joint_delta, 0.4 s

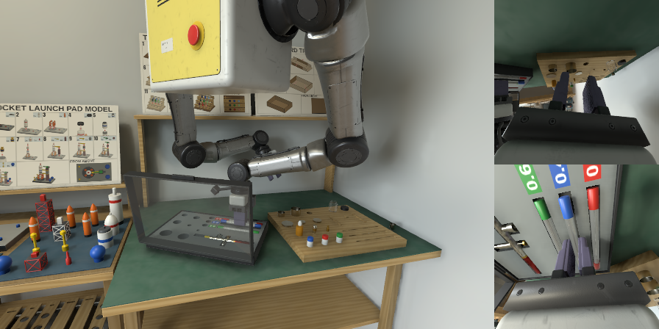R joints 44 -2 -119 93 41 -74 -5, 176 93 50, 0 0 -100, 86 51 -1, 10. L joints 9 15 -11 93 51 -91 74, 450 174 141, 0 -57 -82, 86 -42 29, 26. Torso joints 716. Base. Camera -369 -477 422, 69 69 -22, 71 -70 2

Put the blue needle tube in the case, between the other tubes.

R495499498489497507496515
